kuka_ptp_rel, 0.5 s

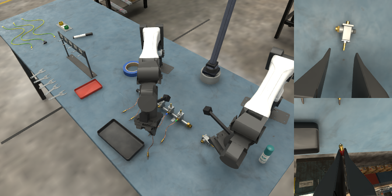R joints 33 45 47 60 92 19, 499 1 104, 41 23 -89, -27 96 12, 5. L joints 2 25 90 76 71 67, 379 194 84, -17 -32 -93, -92 40 3, 40. Camera 867 305 814, -51 -45 -73, -60 80 -7

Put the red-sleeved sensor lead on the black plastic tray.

R: PTP_REL {A1 -5.24, A2 -1.07, A3 0.65, A4 3.87, A5 -0.24, A6 -23.81}
R: GRIP(0.0)
L: PTP_REL {A1 -0.01, A2 -0.74, A3 -4.66, A4 5.49, A5 0.04, A6 -0.03}
